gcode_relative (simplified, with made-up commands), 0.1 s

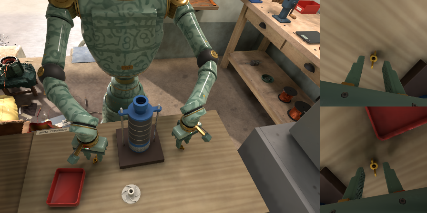R 592 -183 47, 0 1 -100, -35 -94 -1, 36. L 593 177 51, 2 0 -100, 34 -94 1, 36. Base. Camera 998 -91 782, -63 22 -74, 23 97 10

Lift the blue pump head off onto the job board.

T1 G91 G1 X-2.9 Y-0.1 Z19.7 A-0.3 B-0.5 C0.4 S71.8
T2 G91 G1 X-3.4 Y1.3 Z19.7 A0.6 B-1.6 C-1.0 S41.8
